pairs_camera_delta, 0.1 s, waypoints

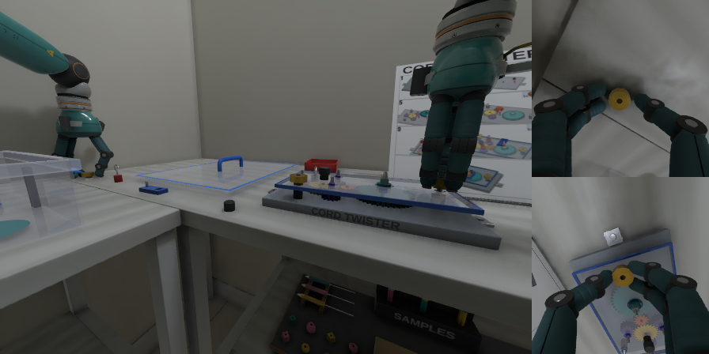R 225 -3 244, 0 98 21, -69 15 -71, 16, tips 0 -16 146, 12 17 146, -12 17 146. L -456 -14 488, 0 98 21, 99 -2 10, 33, tips 0 25 145, 12 -25 146, -12 -25 147. Base. Head 28 12. Camera 103, 0 -98 -21

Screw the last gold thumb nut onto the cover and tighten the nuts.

R: position x=+1 y=+0 z=-1 rotation rx=-0.1 ry=+16.3 rz=+3.5 grip=-14 thumb thumb_x=+0 thumb_y=+11 thumb_z=-4 index index_x=+0 index_y=-8 index_z=-3 middle middle_x=+0 middle_y=-9 middle_z=-3 | L: position x=+0 y=+1 z=+0 grip=-1 thumb thumb_x=+0 thumb_y=+0 thumb_z=+0 index index_x=+0 index_y=+0 index_z=+0 middle middle_x=+0 middle_y=-1 middle_z=+1 | base forward=+0 left=-1 turn_left=+0.0 | head pan=-0.4 tilt=+0.0
